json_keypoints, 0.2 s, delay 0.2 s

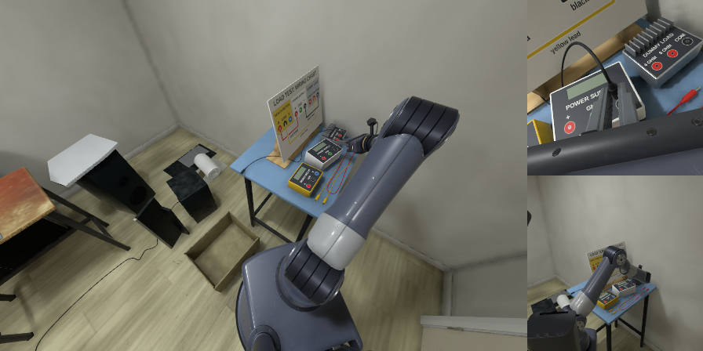R 534 -387 126, 80 20 -57, 25 -97 0, 11. Base. Camera 13 133 687, 59 -15 -79, -25 -97 0
{"arm": {"points": [438.0, -410.9, 194.4, 529.8, -371.6, 126.1, 537.4, -401.4, 126.0]}, "base": [0.0, 0.0, 0.000]}

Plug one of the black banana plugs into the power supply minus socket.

{"arm": {"points": [439.2, -408.9, 194.1, 532.1, -374.8, 125.5, 537.1, -394.2, 125.5]}, "base": [0.1, 0.0, 0.000]}
